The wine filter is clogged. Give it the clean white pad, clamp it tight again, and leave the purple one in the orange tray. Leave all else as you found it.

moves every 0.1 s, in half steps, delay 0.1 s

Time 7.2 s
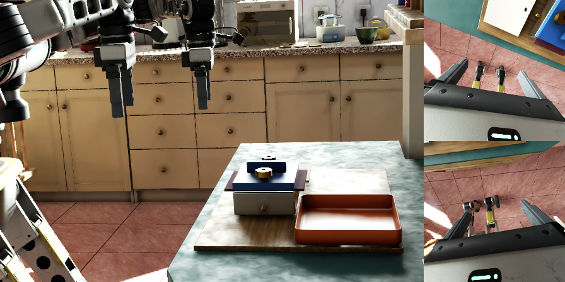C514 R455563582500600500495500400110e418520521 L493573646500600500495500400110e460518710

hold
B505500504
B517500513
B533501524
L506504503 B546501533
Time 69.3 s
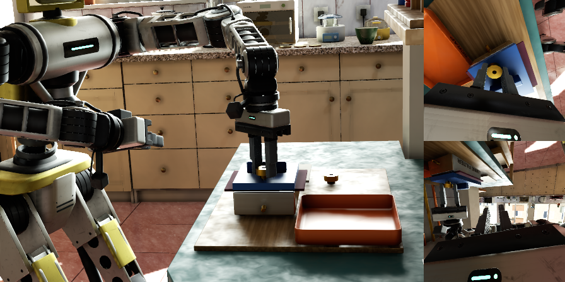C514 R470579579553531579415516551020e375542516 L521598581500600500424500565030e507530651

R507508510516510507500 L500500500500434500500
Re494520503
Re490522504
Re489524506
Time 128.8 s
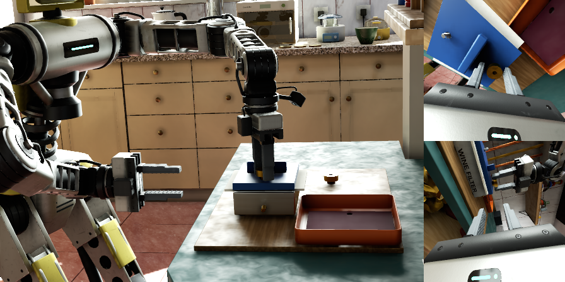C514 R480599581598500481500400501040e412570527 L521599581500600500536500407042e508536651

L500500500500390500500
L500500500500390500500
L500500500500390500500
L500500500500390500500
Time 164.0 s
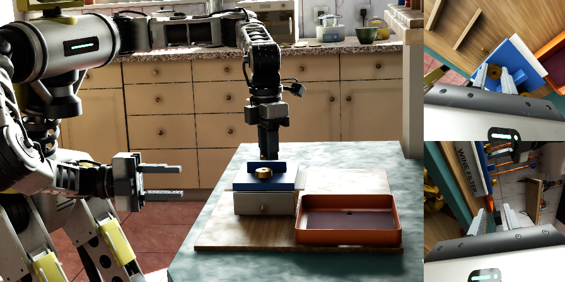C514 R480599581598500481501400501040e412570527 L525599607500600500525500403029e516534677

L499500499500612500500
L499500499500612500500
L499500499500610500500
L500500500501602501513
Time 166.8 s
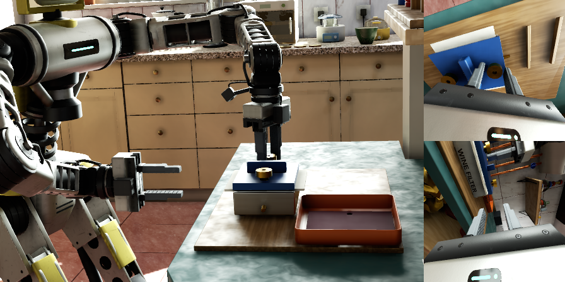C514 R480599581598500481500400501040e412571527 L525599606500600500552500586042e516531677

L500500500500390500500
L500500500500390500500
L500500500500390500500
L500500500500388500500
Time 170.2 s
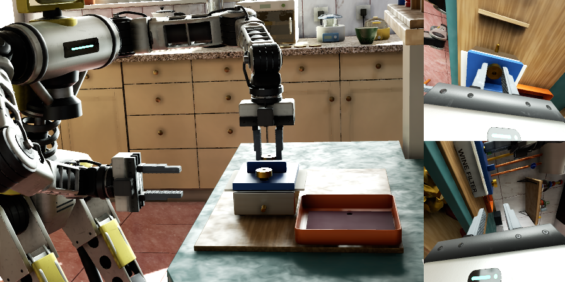C514 R480599581598500481501400501040e412570527 L526599607500600500596500473030e516533677

L499500499500610500500
L499500499500610500500
L499500499500612500500e500498497
L499500499500612500500
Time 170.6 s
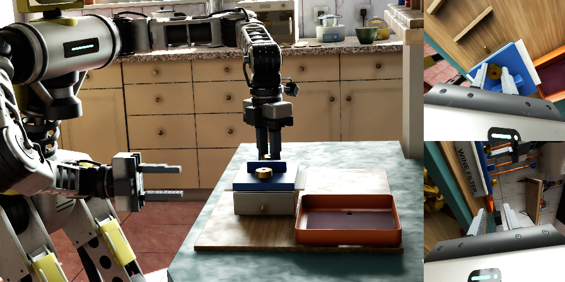C514 R480599581598500481501400501040e412570527 L526599607500600500545500411030e516534677

L499500499500610500500
L499500499500610500500
L497500500500612500500
L497500500500612500500
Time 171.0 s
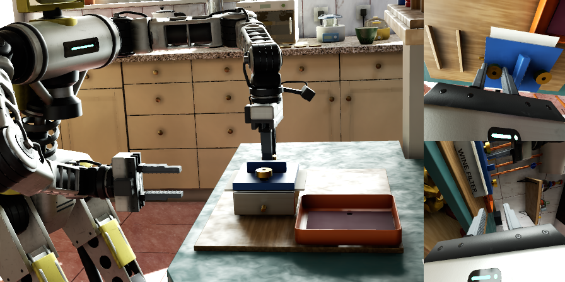C514 R480599581598500481501400501040e412570527 L526600606500600500464500407030e516534677

L497500500501602501512
L497500500501564501500
L500500500500516500500
L501500501500460500500
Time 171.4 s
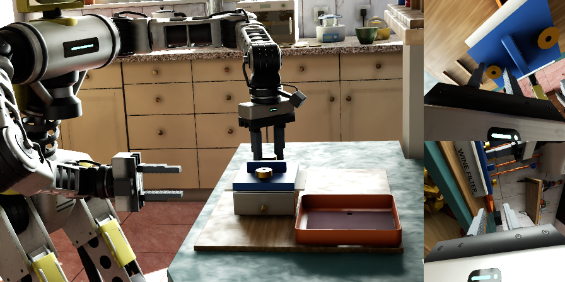C514 R480599581598500481500400501040e412570527 L525599606500600500413500452042e516535677

L501500501500414500500e500494500
L500500500500396500500
L500500500500394500500
L500502500500394500500
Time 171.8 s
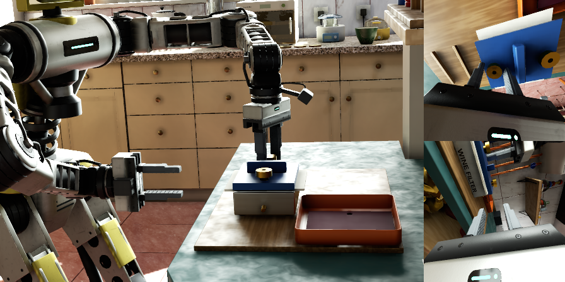C514 R480599581598500481500400501040e412570527 L525599606500600500447500415042e516534677

L500500500500394500500
L500500500500394500500e499492499
L500500500500394500500
L500498500500394500500
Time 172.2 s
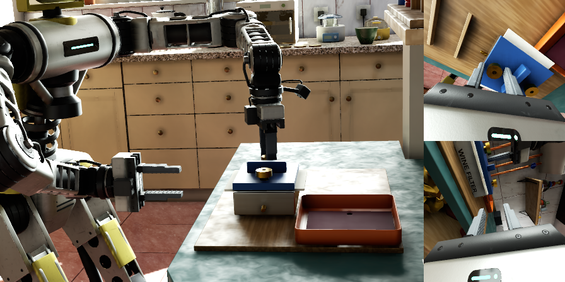C514 R480599581598500482501400501040e412570527 L525600607500600500525500403042e516534677

L500498500500394500500
L500500500500394500500
L500500500500394500500
L500500500500394500500
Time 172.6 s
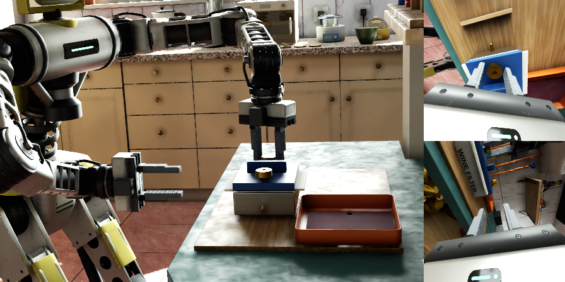C514 R480599581598500481500400501040e412571527 L525599606500600500587500450042e516533677

L501500501500392500500
L500500500500392500500
L500500500500394500500
L500500500500394500500e500492497
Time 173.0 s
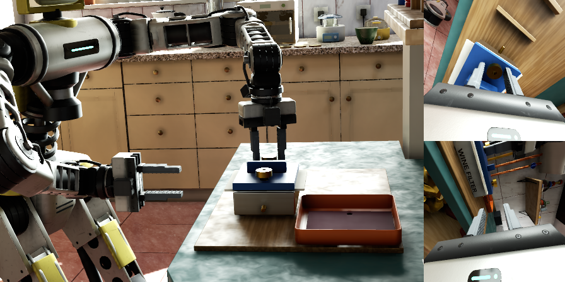C514 R480599581598500481500400501040e412571527 L525599607500600500596500528042e516533677

L500500500500394500500
L501500499500394500500
L500502500500394500500
L500500500500394500500
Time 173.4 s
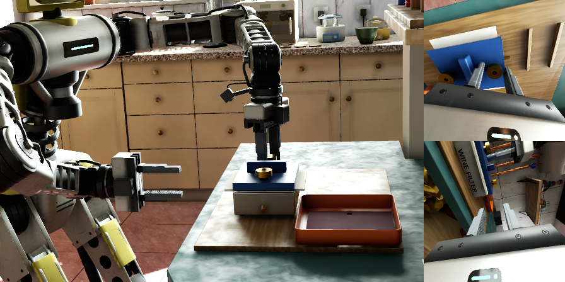C514 R480599581598500481500400501040e412570527 L525599606500600500546500589042e516532677

L500498500500394500500
L500500500501394501500e499490499
L500500500501394501500
L500500500500394500500
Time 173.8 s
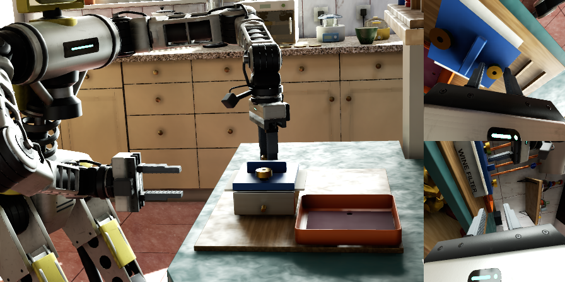C514 R480599581598500481500400501040e412570527 L525600606500600500469500595042e516531677

L500500500500394500500
L500500500500394500500
L500500500500400500500
L500500500500438500500
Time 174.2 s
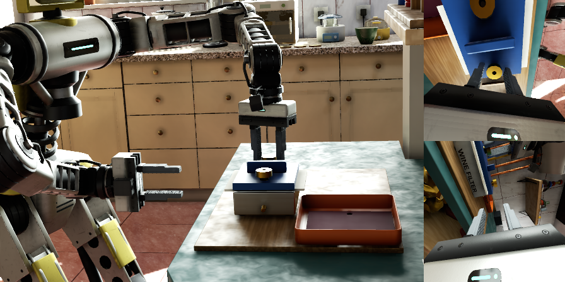C514 R480599581598500481500400501040e412570527 L525599606500600500410500544042e516530676

L500500500500478500500
hold
hold
L500500500500502500460
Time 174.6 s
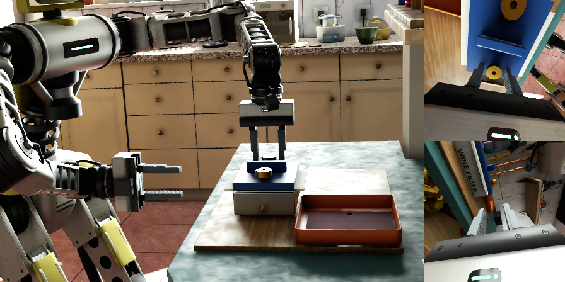C514 R480599581598500481500400501040e412570527 L525600606500600500401500517042e516530676

L500500500500500500460
L500500500500500500468
hold
L500500500500508500500
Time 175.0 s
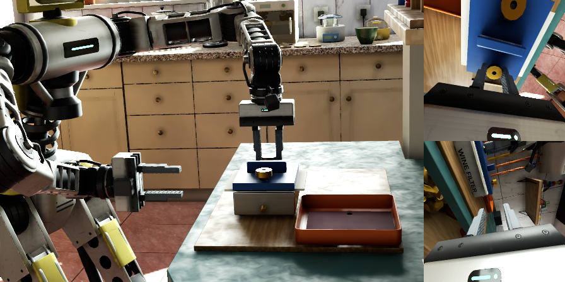C514 R480599581598500481501400501040e412570527 L525599606500600500401500517031e516530676

L500500500500546500500
L500500500500586500500
L500500500500604500500
L500500500500608500500e500498497
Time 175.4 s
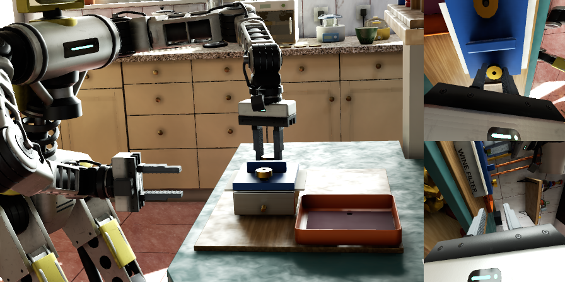C514 R480599581598500481500400501040e412570527 L525600606500600500418500557031e516530677

L500500500500610500500
L500500500500610500500
L500500500500610500500
L500500500500610500500
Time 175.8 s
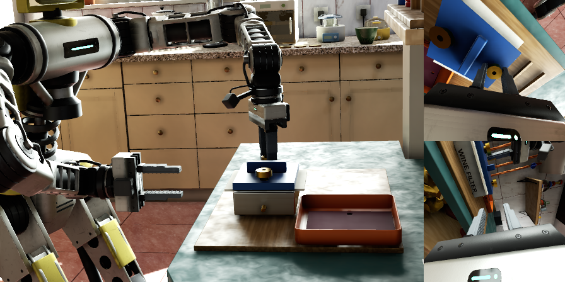C514 R480599581598500481501400501040e412570527 L525600607500600500486500599031e516531677

L500500500500608500500
L501500499500608500500
L501500499500610500500
L501500499500610500500
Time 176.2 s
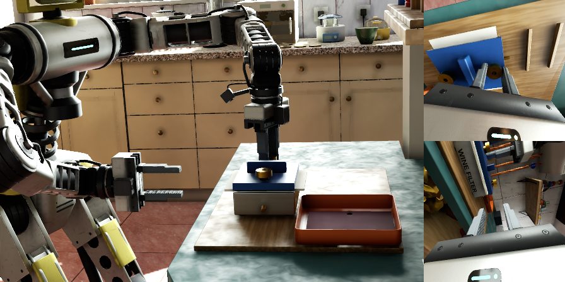C514 R480599581598500481500400501040e412570527 L525600607500600500571500570031e516533677

L501500499500608500500
L500500497500608500500e500498497
L500500497500610500500
L500500497500610500500
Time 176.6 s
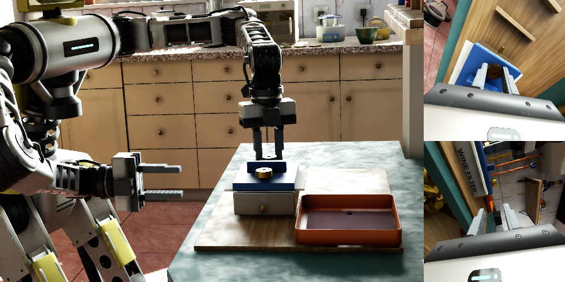C514 R480599581598500481500400501040e412570527 L525600607500600500600500507031e516533677

L499500499500610500500
L499500499500610500500
L499500499500610500500
L499500499500610500500
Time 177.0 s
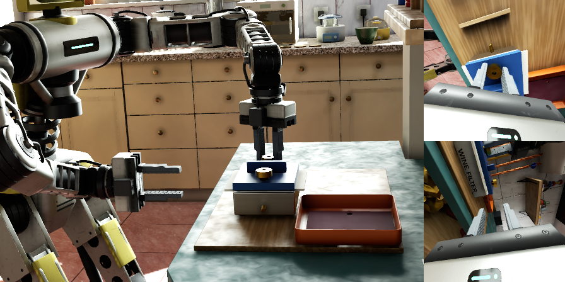C514 R480599581598500481501400501040e412570527 L526600607500600500572500431031e516533677

L499500499500610500500
L499500499500608500500
L499500499500610500500
Re500502500 L500500500500612500500e500496500
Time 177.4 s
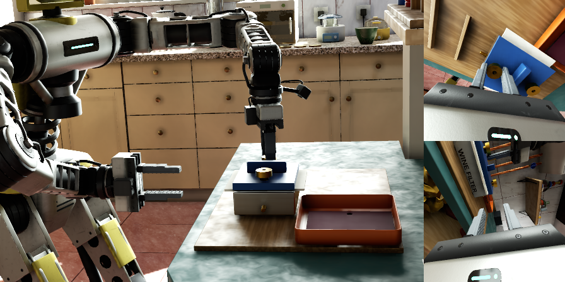C514 R480599581598500481500400501040e412570527 L525600607500600500500500400031e516534677

L500500500500610500500
L501500499501604501500
L500500500501568501500
L499500499500526500500
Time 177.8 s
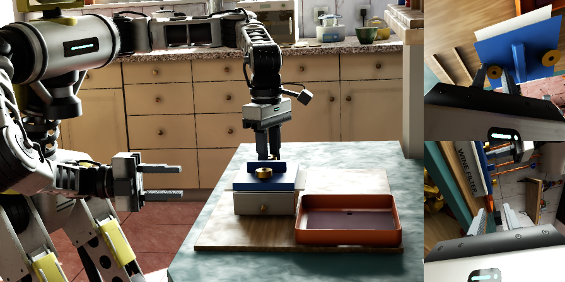C514 R480599581598500481500400501040e412570527 L526600606500600500431500427032e516534677

hold
hold
L500500500500504500511
hold
hold
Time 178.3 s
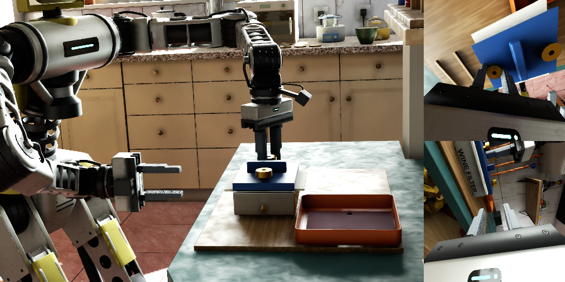C514 R480599581598500481500400501040e412570527 L525600606500600500428500431039e516534677

L500500500500500500500
L500490500
L500468500
L500444500
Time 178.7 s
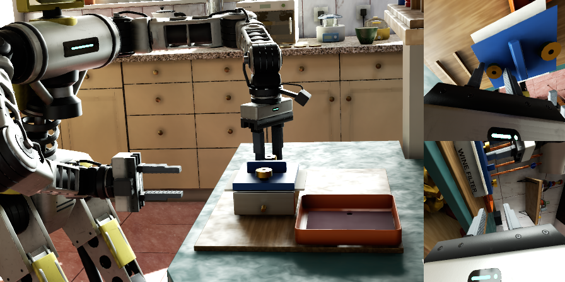C514 R480599581598500481501400501040e412570527 L525599606500600500427500431042e516534677

L500426500
L494416506500500500503
L482412516
L464420529500500500511
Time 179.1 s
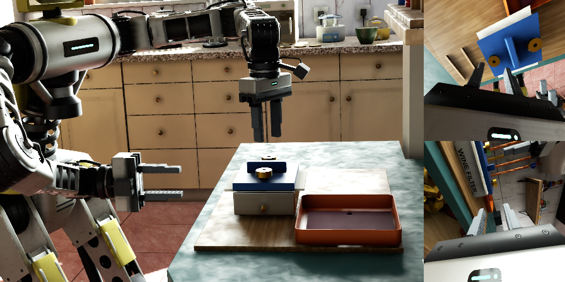C514 R480599581598500481500400501040e412570527 L525584607500600500427500431045e516527678

L444436541e494460544
L432452551501500501511
L426460556
L426464556501500501509
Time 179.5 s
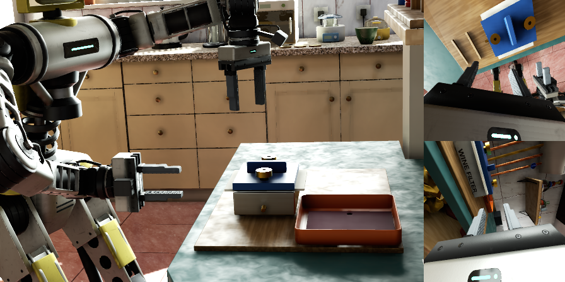C514 R480599581598500482501400501040e412570527 L514569615500600500427500431067e515519687

L432468554
L443474542500500500504
L460482530
L478490517
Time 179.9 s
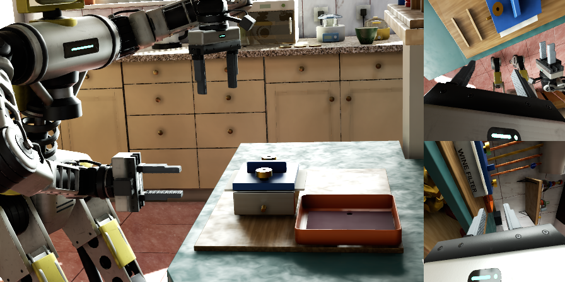C514 R480599581598500481500400501040e412570527 L499562627501600500427500431080e513516697

L492496506
hold
hold
hold
